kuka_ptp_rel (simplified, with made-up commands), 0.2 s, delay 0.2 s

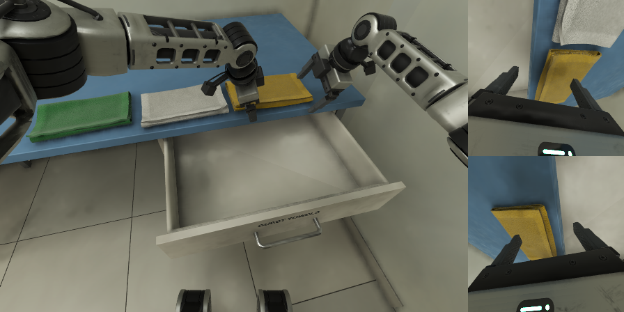R joints 66 29 -53 56 73 -74 -89, 642 -212 853, 30 33 -89, -90 -20 -38, 104. L joints 92 3 -109 61 83 -53 -16, 604 -40 852, 42 -17 -89, 90 20 38, 104. Torso joints 356. Base. Head 0 52. Camera 116 0 1222, 62 0 -79, 0 -100 0

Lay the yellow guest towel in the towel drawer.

R: PTP_REL {A1 -0.75, A2 -0.73, A3 0.01, A4 -1.41, A5 -0.23, A6 1.17, A7 -0.93}
L: PTP_REL {A1 -1.44, A2 -0.49, A3 -0.09, A4 -1.50, A5 -0.47, A6 0.85, A7 -0.62}
